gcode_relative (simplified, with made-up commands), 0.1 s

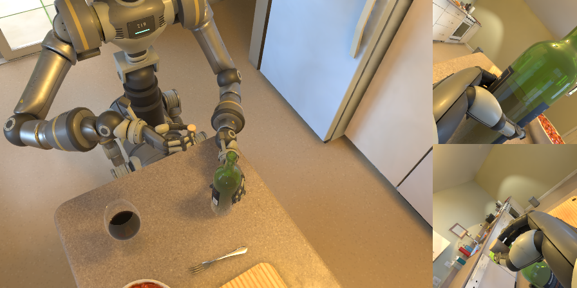R 604 -57 363, 14 99 0, 99 -14 0, 16, tips 11 26 104, 20 54 105, 5 54 105, -8 36 47, -18 35 43. L 686 15 123, 50 -87 -1, -87 -50 -1, 66, tips 12 2 105, 17 -78 107, 2 -76 106, -11 -76 103, -23 -76 91. Camera 1110 -290 1080, -50 31 -81, 49 87 3

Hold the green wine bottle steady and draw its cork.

T1 G91 G1 X-10.6 Y-10.9 Z-14.5 A0.0 B0.0 C0.0 S0.1
T2 G91 G1 X3.8 Y-7.8 Z9.0 A2.5 B-1.4 C-0.3 S50.7
